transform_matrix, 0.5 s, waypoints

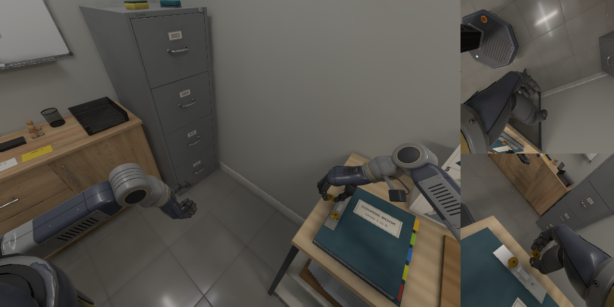R 530 -242 85, 1 0 -100, 26 97 0, 17, tips 15 30 124, 24 60 125, 7 64 125, -10 43 56, -22 42 51. L 446 217 102, 84 -34 -43, 43 -9 90, 47, tips 15 -16 124, 21 -78 125, 4 -78 125, -13 -78 122, -28 -80 109. Base. Camera 116 15 596, 73 14 -66, 19 -98 0
right matrix: -0.965 0.261 0.007 0.530 0.261 0.965 -0.001 -0.242 -0.007 0.001 -1.000 0.085; gripper: 0.017; thumb: 0.015 0.030 0.124; index: 0.024 0.060 0.125; middle: 0.007 0.064 0.125; ring: -0.010 0.043 0.056; little: -0.022 0.042 0.051
left matrix: 0.346 0.428 0.835 0.446 0.936 -0.091 -0.341 0.217 -0.070 0.899 -0.431 0.102; gripper: 0.047; thumb: 0.015 -0.016 0.124; index: 0.021 -0.078 0.125; middle: 0.004 -0.078 0.125; ring: -0.013 -0.078 0.122; little: -0.028 -0.080 0.109
base: 0.000 0.000 0.000

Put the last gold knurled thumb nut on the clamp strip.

right matrix: -0.987 0.162 0.005 0.551 0.162 0.987 -0.001 -0.289 -0.005 0.000 -1.000 0.072; gripper: 0.002; thumb: 0.015 0.040 0.122; index: 0.023 0.058 0.124; middle: 0.006 0.057 0.123
left matrix: 0.349 0.421 0.837 0.445 0.934 -0.090 -0.345 0.217 -0.070 0.903 -0.425 0.102; middle: 0.004 -0.077 0.126; little: -0.028 -0.081 0.109
base: -0.001 0.000 0.000
